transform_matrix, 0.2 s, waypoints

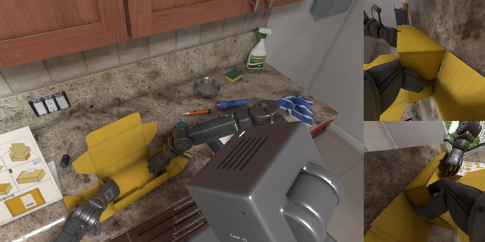R 501 -87 30, 31 -9 -95, -6 99 -11, 25, tips 13 20 104, 18 58 105, 4 57 105, -11 58 102, -24 58 92. L 531 126 24, 71 3 -70, -4 100 0, 0, tips 13 -35 104, 17 -45 105, 5 -44 104, -10 -43 101, -24 -42 91. Base. Camera 43 165 868, 55 -42 -73, -57 -82 4
right matrix: -0.949 -0.056 0.312 0.501 -0.088 0.992 -0.089 -0.087 -0.304 -0.112 -0.946 0.030; gripper: 0.025; thumb: 0.013 0.020 0.104; index: 0.018 0.058 0.105; middle: 0.004 0.057 0.105; ring: -0.011 0.058 0.102; little: -0.024 0.058 0.092
left matrix: -0.699 -0.041 0.714 0.531 -0.026 0.999 0.033 0.126 -0.714 0.005 -0.700 0.024; gripper: 0.000; thumb: 0.013 -0.035 0.104; index: 0.017 -0.045 0.105; middle: 0.005 -0.044 0.104; ring: -0.010 -0.043 0.101; little: -0.024 -0.042 0.091
base: 0.000 0.000 0.000

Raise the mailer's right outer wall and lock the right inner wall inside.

right matrix: -0.949 -0.056 0.311 0.501 -0.088 0.992 -0.089 -0.087 -0.304 -0.112 -0.946 0.030; gripper: 0.026; thumb: 0.013 0.019 0.104; index: 0.018 0.059 0.105; middle: 0.004 0.059 0.105; ring: -0.010 0.059 0.102; little: -0.023 0.061 0.091
left matrix: -0.695 -0.045 0.718 0.533 -0.029 0.999 0.034 0.128 -0.719 0.003 -0.696 0.017; thumb: 0.022 -0.069 0.081; index: 0.016 -0.024 0.094; middle: 0.004 -0.036 0.101; ring: -0.010 -0.038 0.099; little: -0.025 -0.040 0.091
